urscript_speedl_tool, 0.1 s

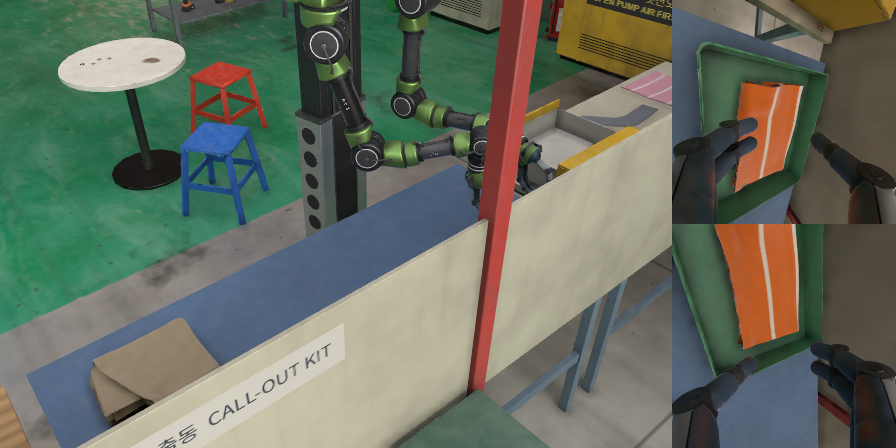R 442 1189 1623, 36 80 -48, 48 -60 -64, 58, tips 0 -38 145, 12 37 146, -12 37 147. L 620 1189 1757, 36 80 -48, 55 -59 -59, 57, tips 0 38 146, 12 -37 147, -12 -37 146. Base. Camera 1367, -2 60 80, 100 4 0

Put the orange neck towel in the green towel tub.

speedl(in_tool([-0.005, 0.011, -0.035, -0.15, 0.03, 0.03]), a=5) # right
rq_move(48) # right
set_thumb([0.000, -0.078, 0.001]) # right
set_index([0.000, 0.075, 0.001]) # right
set_middle([0.000, 0.088, 0.001]) # right
speedl(in_tool([-0.007, 0.016, -0.043, -0.15, 0.03, 0.03]), a=5) # left
rq_move(50) # left
set_thumb([0.000, 0.088, 0.001]) # left
set_index([0.000, -0.086, 0.001]) # left
set_middle([0.000, -0.086, 0.001]) # left
set_base([0.000, 0.000, 0.00])
